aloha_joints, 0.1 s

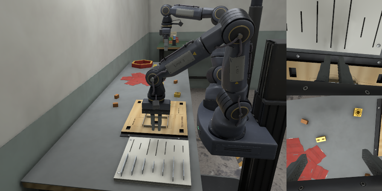R joints -14 1 -19 79 -20 97 -8, 373 -361 276, 0 0 -100, 0 100 0, 110. L joints 15 10 11 116 -27 55 -78, 371 277 50, 1 -1 -100, 100 1 0, 14. Torso joints 458. Base. Camera 281 1065 512, 16 -91 -37, -99 -17 -3
[0.262, 0.173, 0.194, 2.030, -0.463, 0.963, -1.362, 0.13, -0.242, 0.018, -0.337, 1.385, -0.345, 1.699, -0.147, 1.00, 0.458, 0.000, 0.000, 0.000]

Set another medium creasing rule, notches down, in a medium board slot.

[0.381, 0.081, 0.125, 2.069, -0.430, 0.944, -1.572, 0.13, -0.242, 0.019, -0.337, 1.385, -0.346, 1.698, -0.146, 1.00, 0.458, 0.000, 0.000, 0.000]
